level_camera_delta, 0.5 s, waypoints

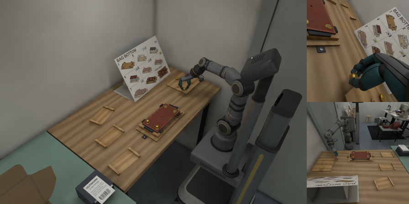R 208 930 1228, 1 100 1, -98 1 20, 9, tips 13 27 104, 21 48 106, 6 50 105. Base. Camera 1006, 1 65 76, 100 -1 0

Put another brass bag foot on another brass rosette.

R451491371499427500491t502510497i498494498m500495498
